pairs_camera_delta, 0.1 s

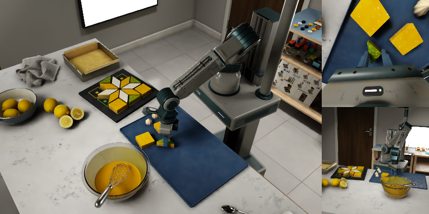R 24 138 1298, -1 74 67, 17 -66 73, 35. Base. Camera 1004, 1 -74 -67

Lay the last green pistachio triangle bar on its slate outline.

position x=-6 y=-26 z=-16 rotation rx=+0.0 ry=+0.7 rz=+0.7 grip=-2 | base forward=+0 left=+0 turn_left=+0.0
